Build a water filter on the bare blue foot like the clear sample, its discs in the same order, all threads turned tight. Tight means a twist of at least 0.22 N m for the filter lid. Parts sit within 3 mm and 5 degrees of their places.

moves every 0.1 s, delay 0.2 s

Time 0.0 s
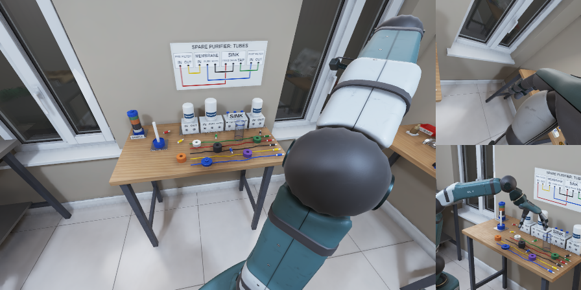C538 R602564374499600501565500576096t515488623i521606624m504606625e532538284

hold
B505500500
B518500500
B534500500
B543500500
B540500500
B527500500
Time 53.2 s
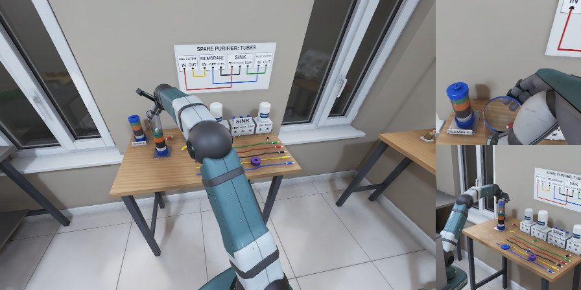C538 R422603436441580510515499599050t515511624i521576625m504576626e495560325

R500534500
R500536500
R500535500
R501530500
R501524500
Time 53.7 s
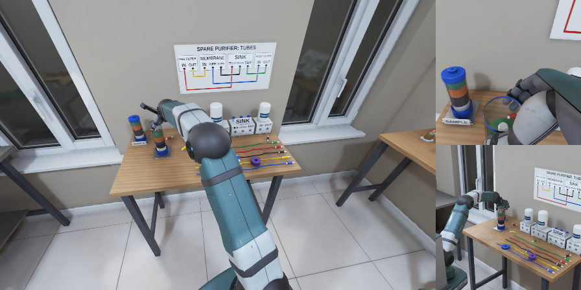C538 R422619436441580510515499599050t515511624i521576625m504576626e494562327

R501516500
R500510500
R500505500
hold
hold
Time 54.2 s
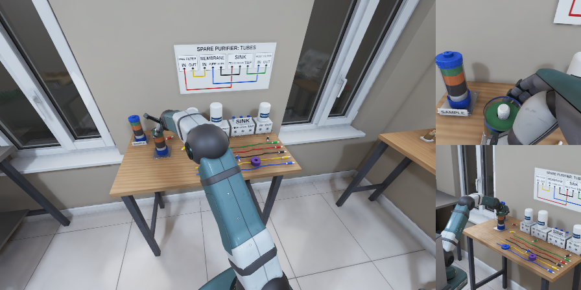C538 R422627436441580510515499599050t515511624i521576625m504576626e494563328

hold
R500501500t500510500i499496500m500494499
R500502500t500499500i500499500m500499500
R500502500t500498500i500502500m500502500
R501501500t500496500i500504500m500504500
R504497499t500492500i500513500m500514500
R510492497500500499500t500481498i500520500m500524499
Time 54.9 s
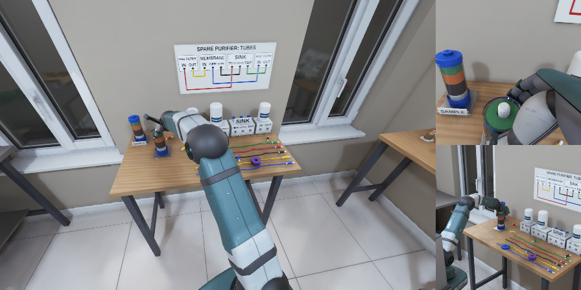C538 R422628436441580510515499599053t515508625i521576625m504576626e494563328

R521487492500501498500t500487499m500519499
R531487486500501497500t500493500i500511500
R538494480500500496500
R542503477500500494500
R543508475499499493500t500501500
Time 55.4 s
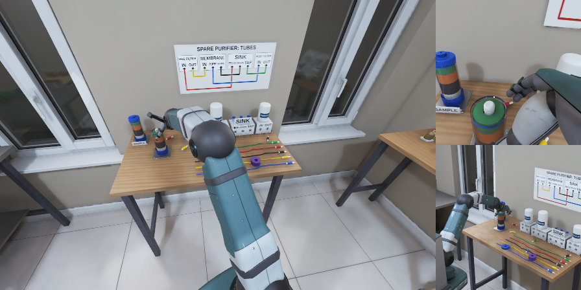C538 R430624433443581511516499599091t515492624i521598625m504599625e498558324

R543510474499499493500
R542511474499500493500
R543511474498500493500
R543510475498500493500
R544510475498500493500
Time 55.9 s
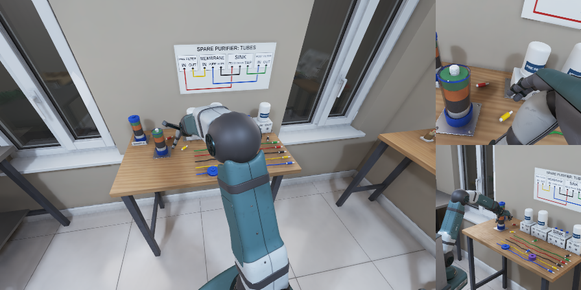C538 R452628420452587510516497599091t515494624i521599626m504600625e508547312

R543511474498500493500
R543511474498501493500
R544511475498501494500
R544511475498502494500
R542510476497502494500
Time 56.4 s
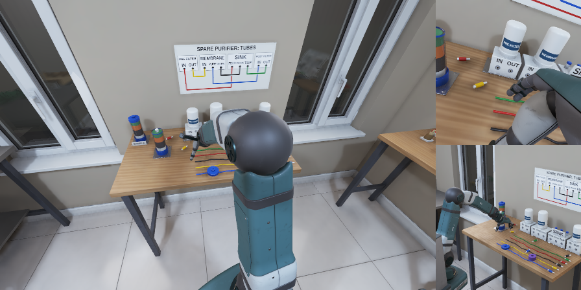C538 R477634405463593508516498599091t515494624i521599626m504600625e517541299

R539509478497502494500
R531508483498501495500
R521505488499501497500
R511502494
hold
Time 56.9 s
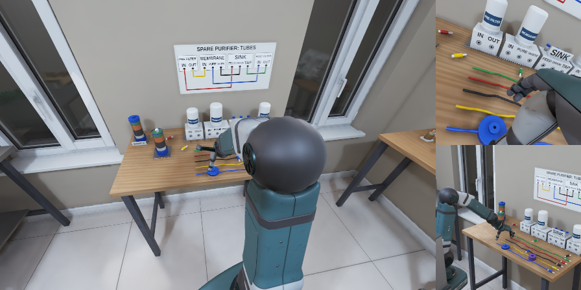C538 R496639394472596506518499598091t515494624i521599626m504600625e521538291

R502501500
hold
hold
hold
R498507504t500506500i500495500m500494500
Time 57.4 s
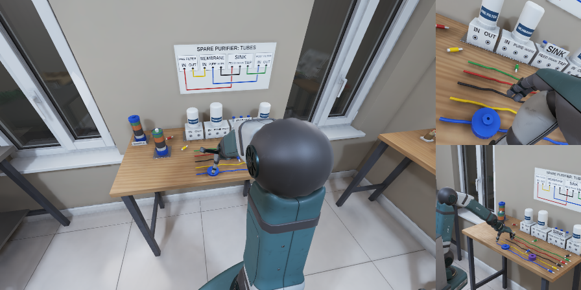C538 R498639392472596506519500598091t515494624i521599626m504600625e522538290

R497515508
R496523511
R495526511500499500500t500505500i500496500m500495500
R495525508t500505500i500496500m500495500
R495522505500499500500t500505500i500496500m500495500
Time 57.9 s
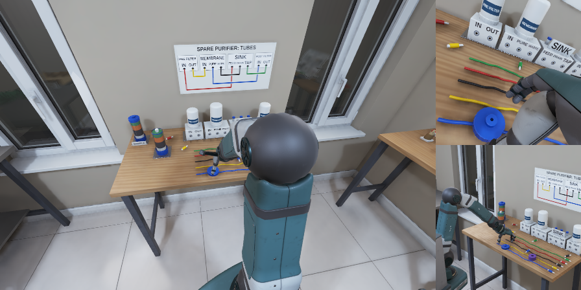C538 R496648396472596505519500598078t515500624i521594626m504593625e520541299

R496517502500499500500t500505500i500496500m500495500
R496513501t500505500i500496500m500495500
R498507500t500505500i500496500m500495500
R499503500t500505500i500496500m500495500
Rt500505500i500496500m500495500
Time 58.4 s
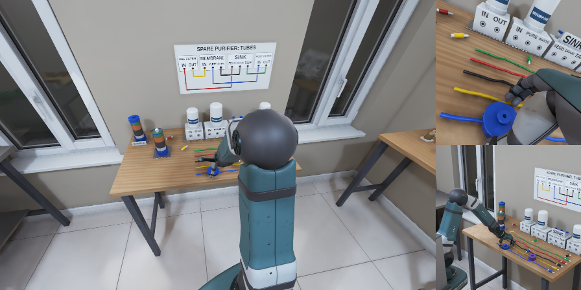C538 R494656398472596505517500599064t515508624i521587626m504586625e518543306

Rt500504500i500496500m500495500
Rt500504500i500495500m500495500
Rt500504500i500495500m500495500
Rt500499500i500495500m500501500
Rt500501500i500499500m500500501
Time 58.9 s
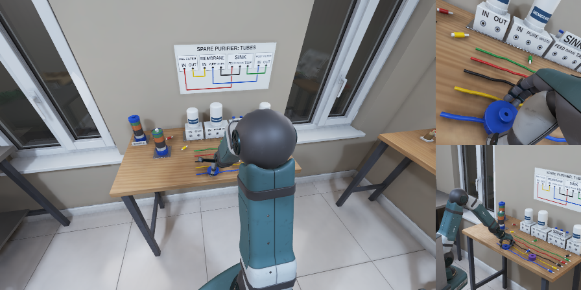C538 R494656398472596505517500599054t515512624i521582626m504581625e518543306

Rt501511499i500495499m500497499
Rt501522497i500489498m500494499
R500499500t502528495i499484497m500491498
R500490500
R498479501500499500500t502527494i499482497m500489498
R490468506500498500500
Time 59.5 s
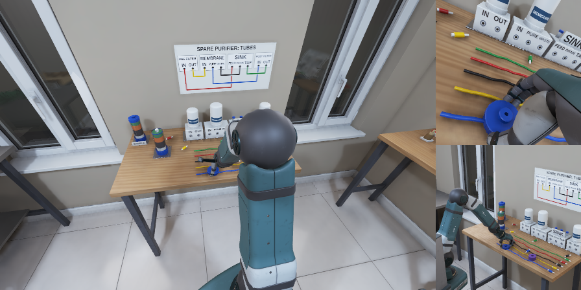C538 R494656398472596505517500599050t515514624i521580625m504580625e518543305

R480462513500496500500
R469464520500494500500
R461471524500493500500
R457475526500493500500
R456476526500493500500
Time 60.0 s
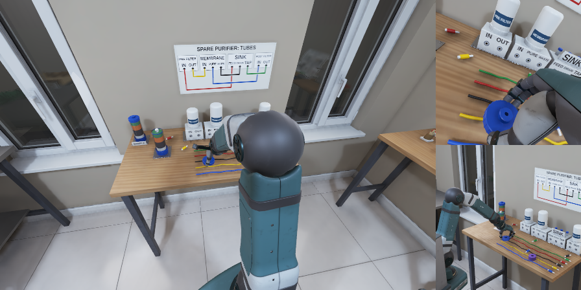C538 R487641403472596503512500599050t515514624i521580625m504579625e518541301

R456475526500494501500
R456476527501494501500
R457476526501494501500
R457475526500495500500
R457475526500495500500
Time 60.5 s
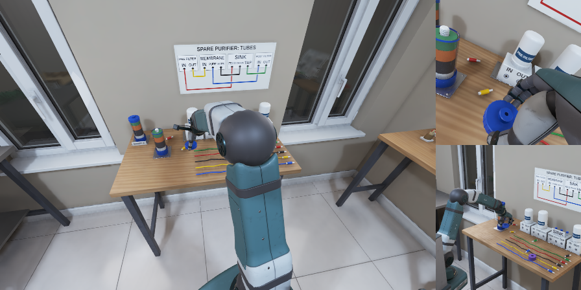C538 R463627418472596500499500600050t515515624i521580625m504579625e509547313

R456476526501495501500
R456477525501495501500
R455479524501495501500
R453487520501495501500
R454495514500495501500
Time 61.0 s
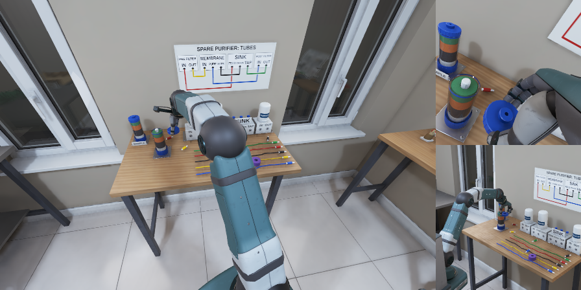C538 R440614431473596497490501599050t515515624i521580625m504579625e498560327

R463502506500496501500
R476507500501497501500t501526495
R488505497
hold
R499500500
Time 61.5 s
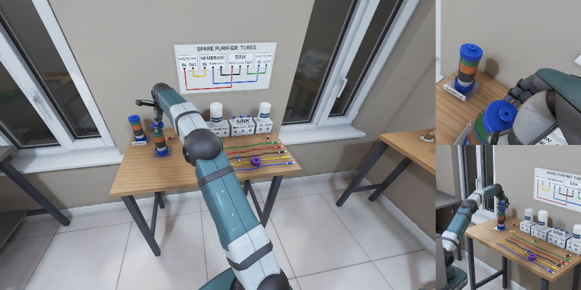C538 R422614435473596495483500599050t515514624i521579625m504579625e490571334

hold
hold
R500502500500499499500
R500504500500498498500
R500506500500498498500
R500507499
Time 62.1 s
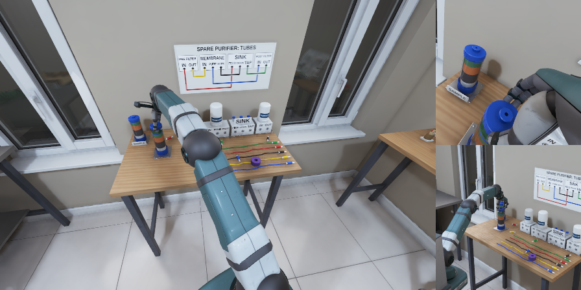C538 R422615435473596495482500598050t515514624i521579625m504579625e490571334

R500507499
R500506500
R501504500500504504500
R502502500499508507500
R503501500499511509500
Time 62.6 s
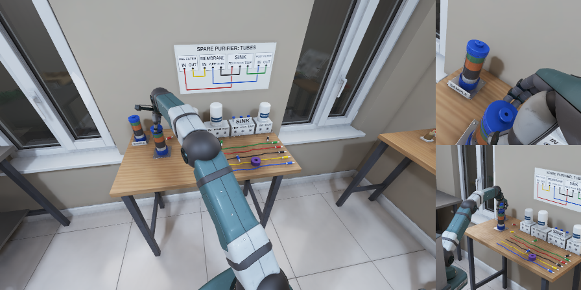C538 R422618435474597495480500598050t515514624i521579625m504579625e489572334

R503501500499511510500
R503501499499511511500
R502501499500510510500
R502501499500506507500
hold
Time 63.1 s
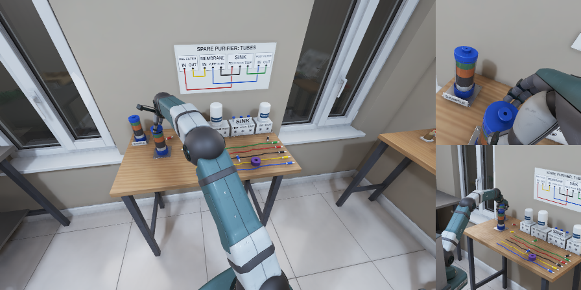C538 R422618435457590500499500600050t515514624i521579625m504579625e493565329

hold
R500500500t500521496i500487498m501493499
Rt500507500i500495500m500497500
Rt500499500i500501500m500501500
Rt500497500i499503500m500503500
R499501500500498498500t500496500i499505500m500505500
R499500500501496496500t500484499i500516499m500517500
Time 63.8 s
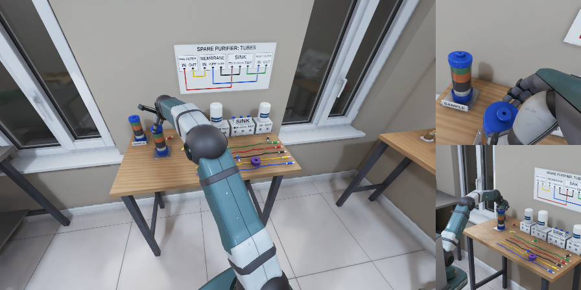C538 R422618435454589502503500600052t515512625i522580626m504579625e493564329

R498500500501493493500t500487500i500513500m500513501
R498499500502490490500t500491500i500508500m500509500
R498500501502488488500t500499500
R498500501502487488500
R498500500502487488500
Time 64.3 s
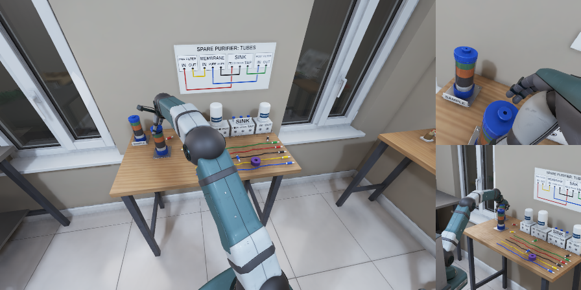C538 R422619435464593498491498600081t515498624i521595625m504595625e491568332

R497500500502486489500
R496501499503486490500
R495501497505487491500
R494502494508488495500
R492503491511490498500
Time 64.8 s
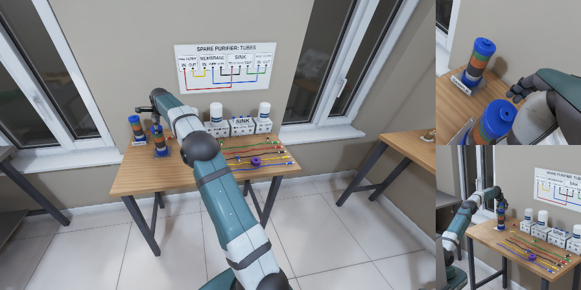C538 R422619435483598496469498595080t515499624i521594626m504595625e488573335

R492504489512490500500
R492504489512491500500
R493504490511492500500
R494504491510494500500
R501502492506496500500
